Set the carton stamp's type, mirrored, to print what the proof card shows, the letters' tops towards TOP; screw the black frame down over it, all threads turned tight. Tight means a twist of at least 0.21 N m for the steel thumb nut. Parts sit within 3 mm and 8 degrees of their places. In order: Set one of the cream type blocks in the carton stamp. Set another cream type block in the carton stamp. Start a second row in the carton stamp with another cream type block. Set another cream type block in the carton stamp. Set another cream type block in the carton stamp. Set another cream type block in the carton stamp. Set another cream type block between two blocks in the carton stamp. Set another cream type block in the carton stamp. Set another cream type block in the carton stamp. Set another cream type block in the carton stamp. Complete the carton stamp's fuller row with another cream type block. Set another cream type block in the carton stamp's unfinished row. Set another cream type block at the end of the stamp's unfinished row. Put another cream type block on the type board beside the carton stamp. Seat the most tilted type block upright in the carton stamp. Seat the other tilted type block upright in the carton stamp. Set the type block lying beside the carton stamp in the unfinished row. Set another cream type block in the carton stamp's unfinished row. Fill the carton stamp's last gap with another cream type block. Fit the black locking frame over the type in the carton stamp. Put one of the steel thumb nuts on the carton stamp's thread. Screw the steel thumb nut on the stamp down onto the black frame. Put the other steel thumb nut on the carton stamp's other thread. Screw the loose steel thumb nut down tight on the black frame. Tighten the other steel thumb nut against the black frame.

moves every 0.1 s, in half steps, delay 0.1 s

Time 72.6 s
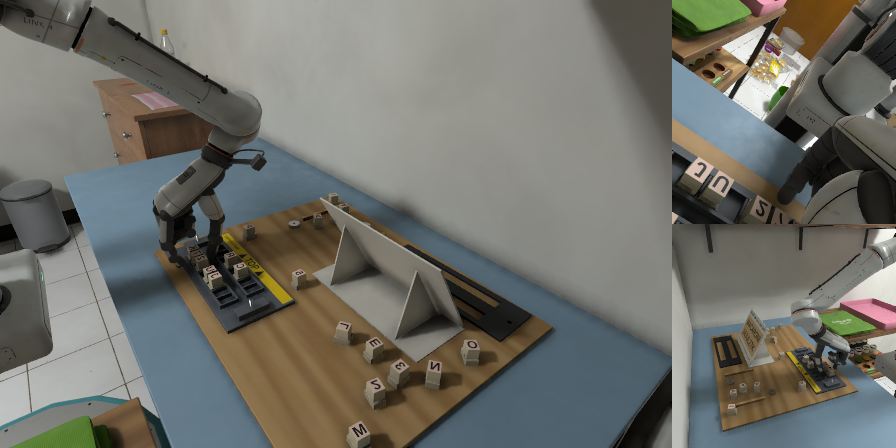C530 R432621421500600498418499443026t521534676i522600678m509562600r486557588l469556580e380504401

R504478501500496500500r500500503
R510460506500490500500r500500503
R534462522500474500500r500500503
R558476538500458500500
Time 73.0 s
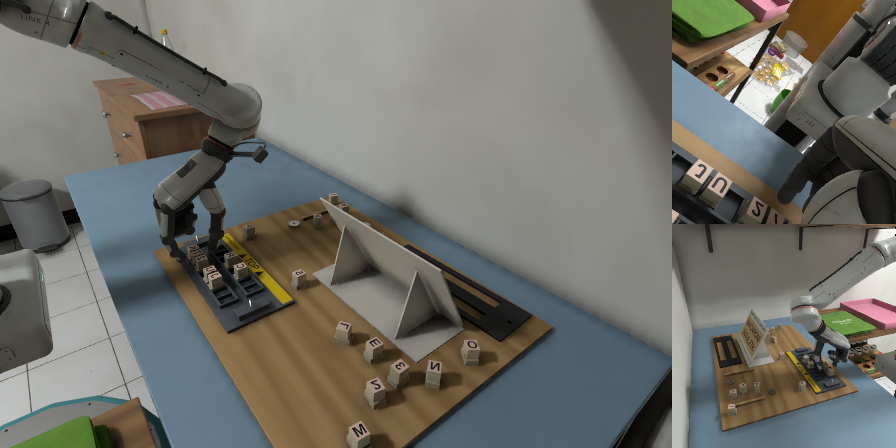C530 R434615422500600498422499438026t521533676i522600678m509562605r486557592l470555585e379504402

R575488549500446500500
R580496553500440500500
R583500556501436498500
R585502557501436498500
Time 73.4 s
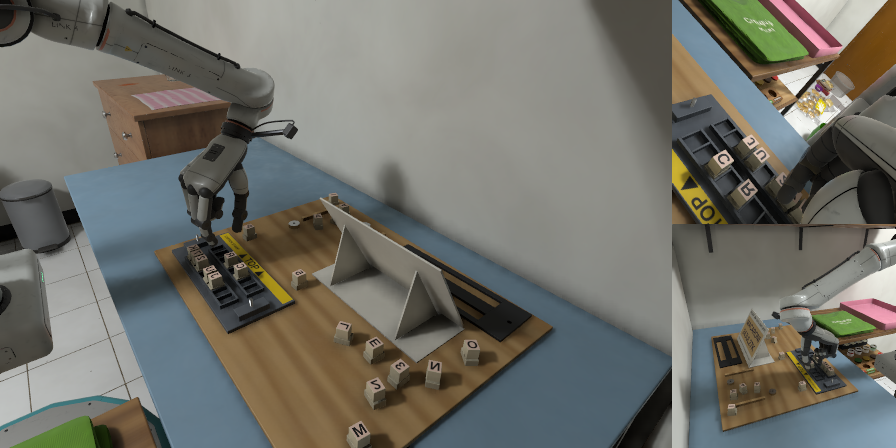C530 R451613433499600498453498412026t521533676i522600678m509562605r486557594l470555585e385511411

R586500555501436496500
R586500555501436496500
R583498556501436496500
R585498557501436496500
